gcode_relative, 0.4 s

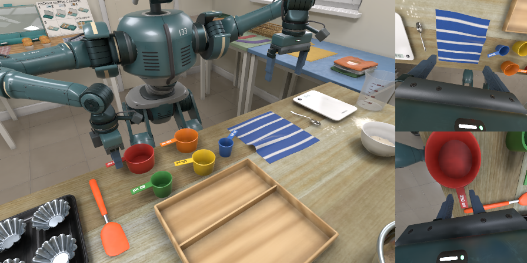R 343 -257 55, -1 0 -100, 99 12 -1, 38. L 388 295 242, 0 0 -100, 0 -100 0, 110. Base. Camera 897 -240 528, -73 33 -60, 42 91 -1

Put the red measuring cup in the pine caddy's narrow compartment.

T1 G91 G1 X1.3 Y-1.7 Z-0.1 A0.0 B0.0 C0.0 S0.0
